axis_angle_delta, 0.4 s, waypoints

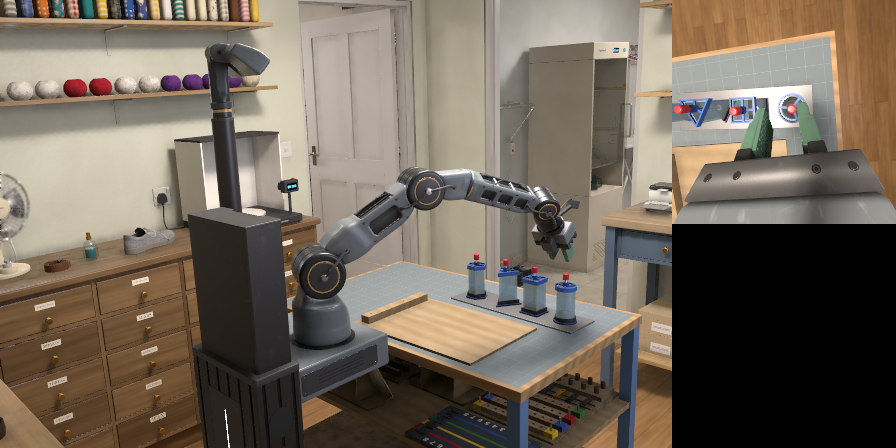R 698 -263 206, 58 3 -82, 6 -100 0, 33. Base. Camera -852 -1131 695, 64 74 -22, 75 -66 -6

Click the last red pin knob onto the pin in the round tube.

position: -8.0 2.7 4.9; rotation: -0.22 0.69 0.69 0.4; gripper: 8.6
base: 0.0 0.0 0.0
